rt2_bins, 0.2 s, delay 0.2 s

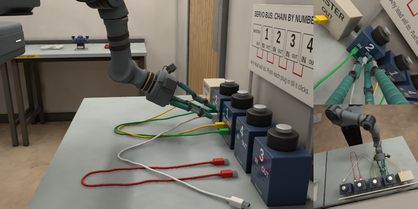R 657 270 860, 89 1 -46, 47 0 89, 21. Base. Camera 446 -684 1195, 5 95 -31, 100 -5 -1

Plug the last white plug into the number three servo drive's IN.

0 129 128 128 128 128 128 183 128 128 128
